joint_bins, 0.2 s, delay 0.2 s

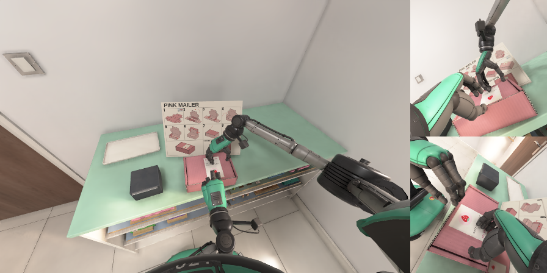R joints 49 37 -56 81 81 -74 -55, 471 -138 95, -8 -16 -98, 5 99 -16, 54, tips 15 13 124, 21 81 125, 4 81 125, -13 82 122, -28 84 109. L joints 3 7 -70 96 100 69 -84, 363 -97 108, 72 -9 -69, -70 -10 -71, 24, tips 15 -27 124, 23 -66 125, 7 -66 125, -10 -40 66, -21 -39 60. Torso joints 330. Base. Head -8 42. Camera 102 -12 630, 70 -10 -70, -14 -99 1

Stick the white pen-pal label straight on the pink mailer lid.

119 141 129 152 127 132 138 147 128 128 128 128 128 128 128 123 126 128 128 128 128 128 128 126 153 135 153 139 125 125 65 128 128 128 128 128 128 128 128 128 128 128 128 128 128 128 129 128 128 128 128 128
